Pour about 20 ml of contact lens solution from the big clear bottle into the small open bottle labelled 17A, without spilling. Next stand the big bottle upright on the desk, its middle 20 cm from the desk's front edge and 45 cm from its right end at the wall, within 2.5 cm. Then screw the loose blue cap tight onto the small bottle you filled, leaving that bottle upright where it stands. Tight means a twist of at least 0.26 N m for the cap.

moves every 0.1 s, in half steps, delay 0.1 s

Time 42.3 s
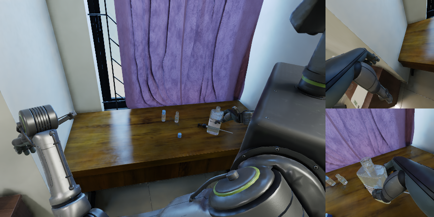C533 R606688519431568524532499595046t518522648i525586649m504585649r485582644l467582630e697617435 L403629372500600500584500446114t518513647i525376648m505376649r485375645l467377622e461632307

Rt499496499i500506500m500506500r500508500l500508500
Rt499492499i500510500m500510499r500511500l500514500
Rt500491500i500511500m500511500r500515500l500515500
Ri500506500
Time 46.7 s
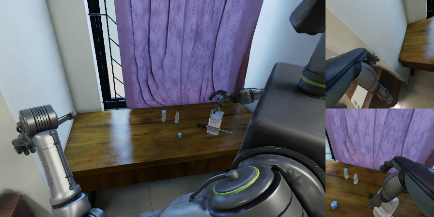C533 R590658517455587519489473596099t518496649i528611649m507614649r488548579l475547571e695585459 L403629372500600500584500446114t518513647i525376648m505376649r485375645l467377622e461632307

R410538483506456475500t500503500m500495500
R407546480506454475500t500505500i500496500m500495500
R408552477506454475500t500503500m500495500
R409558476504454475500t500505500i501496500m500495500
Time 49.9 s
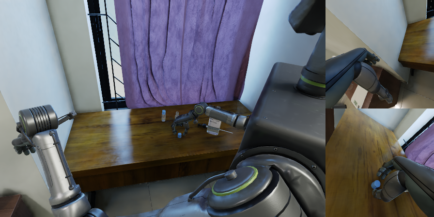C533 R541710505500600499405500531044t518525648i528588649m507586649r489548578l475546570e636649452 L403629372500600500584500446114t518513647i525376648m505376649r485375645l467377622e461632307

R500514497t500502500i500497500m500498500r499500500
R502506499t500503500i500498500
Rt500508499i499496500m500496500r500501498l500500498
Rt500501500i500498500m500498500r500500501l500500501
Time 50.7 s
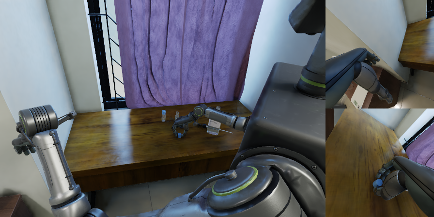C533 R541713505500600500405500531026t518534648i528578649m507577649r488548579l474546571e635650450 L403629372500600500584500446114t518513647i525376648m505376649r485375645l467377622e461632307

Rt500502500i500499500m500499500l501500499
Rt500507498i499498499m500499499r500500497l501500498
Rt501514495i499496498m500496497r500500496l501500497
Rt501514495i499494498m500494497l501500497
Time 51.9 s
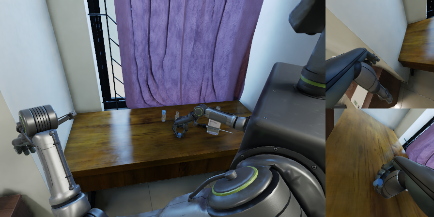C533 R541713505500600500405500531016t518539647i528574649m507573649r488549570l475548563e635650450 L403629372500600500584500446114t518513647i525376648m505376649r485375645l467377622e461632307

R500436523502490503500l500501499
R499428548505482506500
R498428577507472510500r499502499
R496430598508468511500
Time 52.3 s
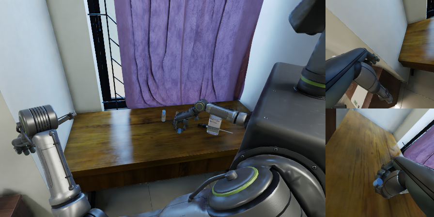C533 R541704509498600501403498525016t519539647i529574649m507573649r488550567l474549561e637647455 L403629372500600500584500446114t518513647i525376648m505376649r485375645l467377622e461632307

R497430610512464513500
R499428611514464515500
R502422609513464518500
R505420606514466519500
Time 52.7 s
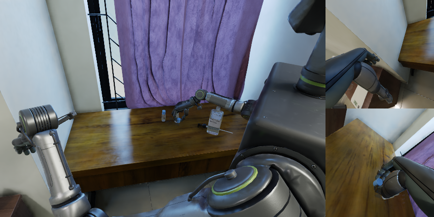C533 R540693527490599506401490506016t519539647i529574649m507573649r488551567l474550561e635636468 L403629372500600500584500446114t518513647i525376648m505376649r485375645l467377622e461632307

R509436601517468520500
R511462594518470521500
R511494572515476516500
R508516547511486512500
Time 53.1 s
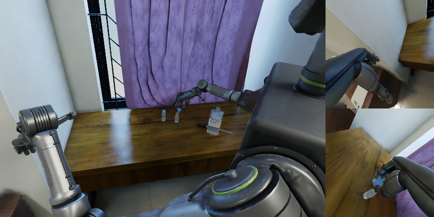C533 R541685543478597511403480487016t519539647i529574649m507573649r488551567l474550561e630626478 L403629372500600500584500446114t518513647i525376648m505376649r485375645l467377622e461632307

R503520520
R502514506504498502500
R502504499503498500500
hold
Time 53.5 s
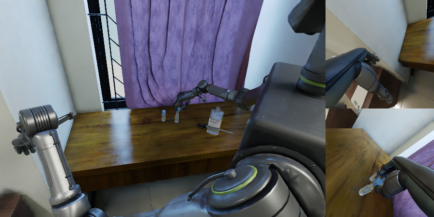C533 R541687548474596513405477482016t519539647i529574649m507573649r488551567l474550561e624625480 L402629372500600500584500446114t518513647i525376648m505376649r485375645l467377622e461632307

hold
hold
R503504498
R505510496
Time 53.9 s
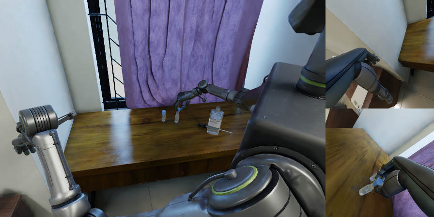C533 R541688548474596514405477481016t519539647i529574649m507573649r488551567l474550561e624625480 L403629372500600500584500446114t518513647i525376648m505376649r485375645l467377622e461632307

R505514496
R502512496
hold
R499502498
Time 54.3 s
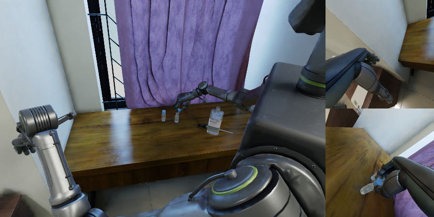C533 R542690548474596514405477481016t519539647i529574649m507573649r488551567l474550561e623625480 L403629372500600500584500446114t518513647i525376648m505376649r485375645l467377622e461632307

R496498501
R493498500
R493496500
R493496500
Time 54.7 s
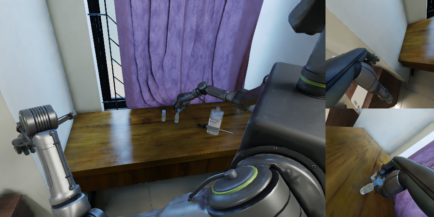C533 R541691548474596514405477481016t519539647i529574649m507573649r488551567l474550561e622625480 L403629372500600500584500446114t518513647i525376648m505376649r485375645l467377622e461632307

R496496501
R497498500
R499502498
R499502498
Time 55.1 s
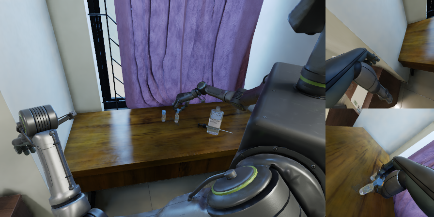C533 R540691549474596514405477481016t519539647i529574649m507573649r488551567l474550561e620625481 L403629372500600500584500446114t518513647i525376648m505376649r485375645l467377622e461632307

R499502498498500494500
R497500500494500489500
R498500497494500489500
R498498497
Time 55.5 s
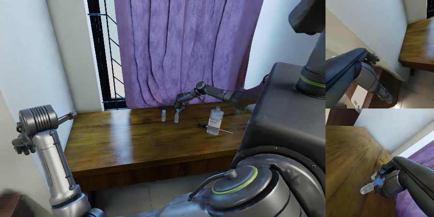C533 R540692549477597512404479481016t519539647i529574649m507573649r488551567l474550561e618625481 L403629372500600500584500446114t518513647i525376648m505376649r485375645l467377622e461632307

hold
hold
hold
R499498498496500491500t503520493i498489497m499490496
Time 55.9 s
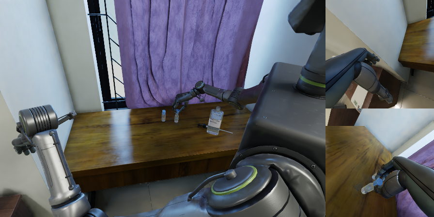C533 R540692549479597511404481481016t519539647i529574649m507573649r488551567l474550561e617624482 L403629372500600500584500446114t518513647i525376648m505376649r485375645l467377622e461632307

R497500500491500482500t503522493
R493500500486500475500t503522492i498488496m500489495
R491502502487500472500m500489496
R491504502488500474500
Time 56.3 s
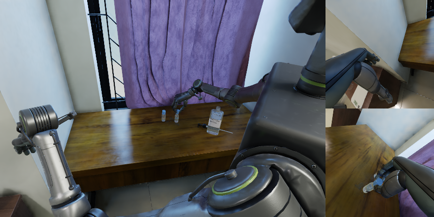C533 R539693549488599506402489482015t520540647i529573649m507572648r488551567l474550561e612622483 L403629372500600500584500446114t518513647i525376648m505376649r485375645l467377622e461632307

R494504499489500478500
R498506497492500486500
R499506496
R501508494499500496500t500518494i497490497m500491496
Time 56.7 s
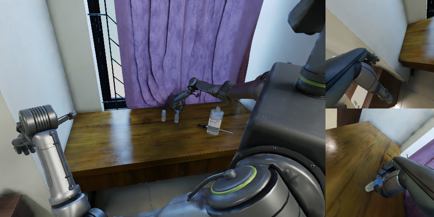C533 R539694549499600500402499482015t520540647i529573649m507572649r488551567l474550561e601618486 L402629372500600500584500446114t518513647i525376648m505376649r485375645l467377622e461632307

R502508496t500514496i498492498m500493497
R502508496
R500510497500502500500
R501510494500516500500t500518495i498490497m500492497
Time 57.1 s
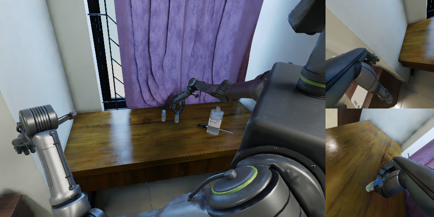C533 R539696550500600500402500483016t520539648i528573649m507572649r488551567l474550561e598617486 L403629372500600500584500446114t518513647i525376648m505376649r485375645l467377622e461632307

R501510494500530500500t501520493i498489496m500491496
R502510493502546499500t501523492i498489496m500490496
R504508495500560500500
R502508493501568502500
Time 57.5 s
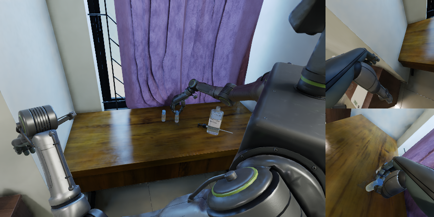C533 R539696550501600500400501499015t518539648i528572649m508572648r488551567l474550561e603620484 L403629372500600500584500446114t518513647i525376648m505376649r485375645l467377622e462632307

R502508493501574502500t503523492
R500508493501574502500
R501508494501574502500
R501508494500574503500
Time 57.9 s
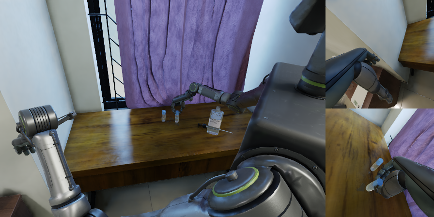C533 R539696549501600500407501537015t518539648i528572649m508572648r488551567l474550561e615628479 L403629372500600500584500446114t518513647i525376648m505376649r485375645l467377622e461632307

R502508496501574502500
R500508497501576502500
R500508497500578500500
R500508497500580500500
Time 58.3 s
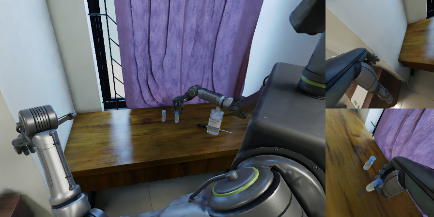C533 R539696549500600500425500567015t518539648i528572649m508572648r488551567l474550561e619634474 L403629372500600500584500446114t518513647i525376648m505376649r485375645l467377622e461632307

R500508497500586500500
R500508497502592499500
R500508497502598499500
R500508497502602499500
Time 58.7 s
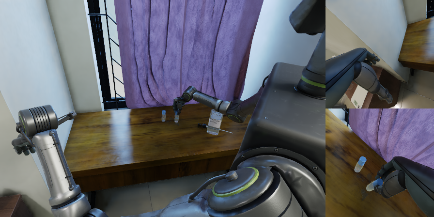C533 R538696549500600499468501595015t518539648i528572649m508572648r488551567l474550561e615638470 L403629372500600500584500446114t518513647i525376648m505376649r485375645l467377622e461632307

R502508496502604499500
R502508496502604499500
R503508498500604497500
R503508498500604497500
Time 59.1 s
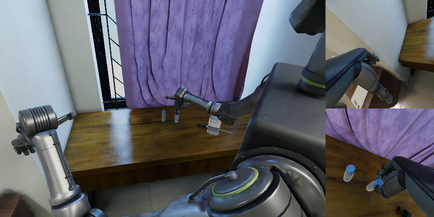C533 R538696549499600500524500597015t518539648i528572649m508572648r488551567l474550561e601640467 L402629372500600500584500446114t518513647i525376648m505376649r485375645l467377622e462632307

R502508496500600497500
R504508495500596497500
R504508495499588498500
R505508496499576498500
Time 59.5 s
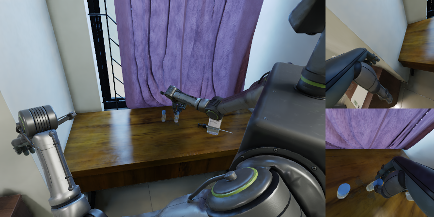C533 R538696550499600501566500575015t518539648i528572649m508572648r488551567l474550561e584634469 L402629372500600500584500446114t518513647i525376648m505376649r485375645l467377622e462632307

R505506496499558498500
R505500494499536498500
R505496494
hold
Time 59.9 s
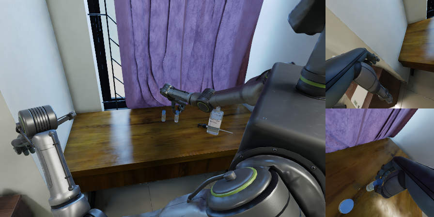C533 R538696550500600500588500548015t518539648i528572649m508572648r488551567l474550561e570624472 L402629372500600500584500446114t518513647i525376648m505376649r485375645l467377622e462632307

hold
hold
hold
hold
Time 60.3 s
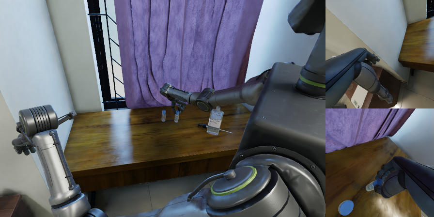C533 R538696550500600500589500546015t518539648i528573649m508572649r488551567l474550561e570623473 L403629372500600500584500446114t518513647i525376648m505376649r485375645l467377622e461632307

Rt502517495i499493498m499493497
Rt501505498i500498499m500498499
Rt500499500i500501500m500501500
hold
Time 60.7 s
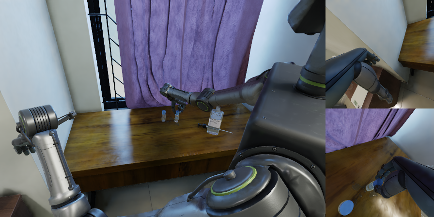C533 R538696550500600500589500546016t519539648i529573649m507573649r488551567l474550561e570623473 L403629372500600500584500446114t518513647i525376648m505376649r485375645l467377622e461632307

Rt500499500i499501500m500501500
Rm500501500
Rt500497500i500503500m500504500
Rt500493500i500507500m500508500r500498503l500499502
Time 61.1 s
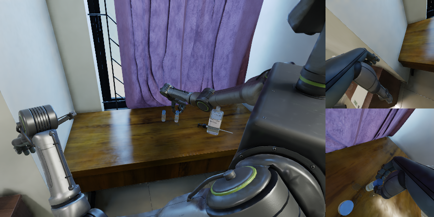C533 R538696550500600500589500546021t518536648i528575649m507574649r488551567l474550561e570623473 L403629372500600500584500446114t518513647i525376648m505376649r485375645l467377622e461632307

Rm500506500r500499505l500499504
Rt500497500i500503500r501496506l501497505
R502494496500496500500r500499507l501498506
R502488496500480500500l500500504
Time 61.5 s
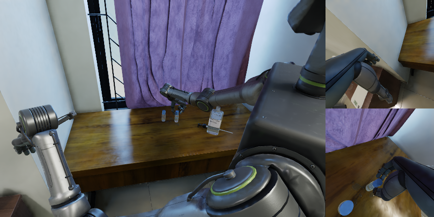C533 R538696550500600500589500546033t518530648i528581649m507581649r488548573l474547566e570623473 L403629372500600500584500446114t518513647i525376648m505376649r485375645l467377622e461632307

R502480496500460500500r500501504l500501503
R502476496500440500500l501500502
R502476496500424500500r500500502
R503478498501412502500
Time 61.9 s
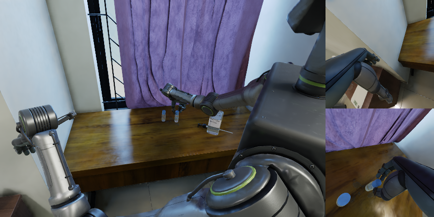C533 R538694549500600499577500564033t518530648i528581649m507581649r488548578l474547570e577629471 L402629372500600500584500446114t518513647i525376648m505376649r485375645l467377622e461632307

R502484496501402502500l500500501
R502490496501394502500
R501494494501390502500
R502496496501388502500
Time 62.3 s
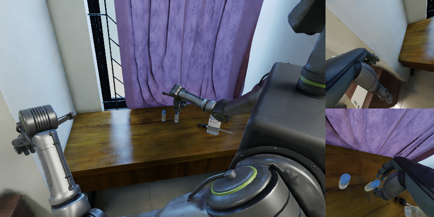C533 R538692549501600500533500594033t518530648i528581649m507581649r488548579l474547571e594638468 L403629372500600500584500446114t518513647i525376648m505376649r485375645l467377622e461632307

R502496496501386502500
R502496496501388502500
R503496498500396503500
R502496499500404503500
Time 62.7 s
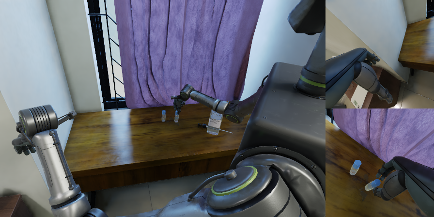C533 R539692549502600500472501596033t518530648i528581649m507581649r488548579l474547571e612639469 L403629372500600500584500446114t518513647i525376648m505376649r485375645l467377622e461632307

R502496499501414504500
R500494500501420504500
R502494499500422503500
R503494500500424503500
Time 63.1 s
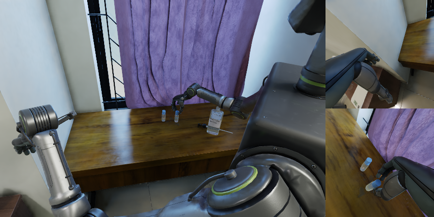C533 R539692549501600500431501572033t518530648i528581649m507581649r488548579l474547571e620634473 L403629372500600500584500446114t518513647i525376648m505376649r485375645l467377622e461632307

R503494500500426503500
R500494500500428503500
R500494500500428503500
R502496499498426501500
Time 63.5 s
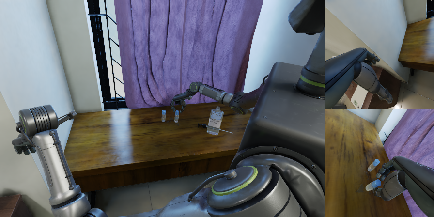C533 R539692549501600500408500538033t518530648i528581649m507581649r488548579l474547571e619629477 L403629372500600500584500446114t518513647i525376648m505376649r485375645l467377622e461632307

R502496499498424501500
R500494497498428501500
R499494498501436502500
R499494496501452502500
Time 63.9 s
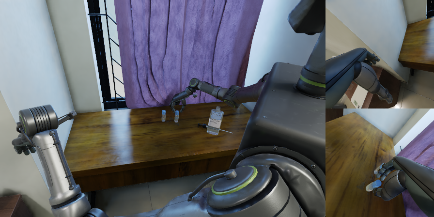C533 R539692549500600500400500499033t518530648i528581649m507581649r488548579l474547571e610623483 L403629372500600500584500446114t518513647i525376648m505376649r485375645l467377622e461632307

hold
hold
hold
hold
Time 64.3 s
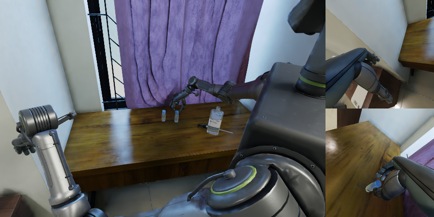C533 R539692549499600500402499483033t518530648i528581649m507581649r488548579l474547571e602618486 L403629372500600500584500446114t518513647i525376648m505376649r485375645l467377622e461632307

hold
R500504500
R500512503
R500518503
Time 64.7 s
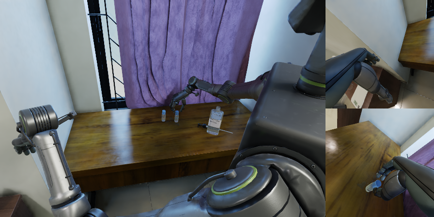C533 R539693550500600500402500483033t518530648i528581649m507581649r488548579l474547571e601617486 L403629372500600500584500446114t518513647i525376648m505376649r485375645l467377622e461632307

R500518497t499501500m500499500
R501512494t499505500i500496500m500495500
Rt500508500i500493500m500492500
Rt500510500i500490500m500490500
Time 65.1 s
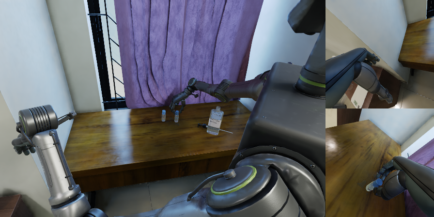C533 R538696550500600500402500483027t518533648i528579649m507578649r488548579l474547571e597616486 L402629372500600500584500446114t518513647i525376648m505376649r485375645l467377622e461632307

Rt500506500i500491500m500495500
Rt500500499i500501500m500499500
Rt501509497i499498499m500497498r500500498l501500499
Rt502519494i498494497m499492496r500500496l501500497
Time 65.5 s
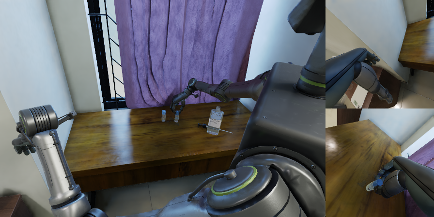C533 R539696550500600500402500483019t518536649i529573650m508573650r488548579l474547571e597616486 L403629372500600500584500446114t518513647i525376648m505376649r485375645l467377622e461632307

R502498496t502524492i498489496m499489495
R502502496r500500496l501500497
R502506496500502500500i498488496r500500497l501501497
R501508494500512500500r500500497l501501497
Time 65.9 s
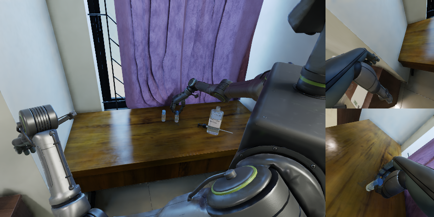C533 R539696550500600500401500483015t518540647i528574649m507572648r488548574l475547567e596616487 L403629372500600500584500446114t518513647i525376648m505376649r485375645l467377622e461632307

R501506494500524500500r500501497l500500497
R502506493500534500500
R504506495500546500500r500501497l500500497
R502506493500556500500
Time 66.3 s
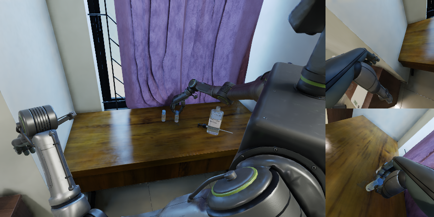C533 R539697550500600500400500495015t518540647i528573649m507572648r488549571l475547564e601619485 L403629372500600500584500446114t518513647i525376648m505376649r485375645l467377622e462632307

R501506494500566500500r500501497l500501498
R501506494500570500500
R501506494501572502500
R501506494501572502500r499502499l500501499
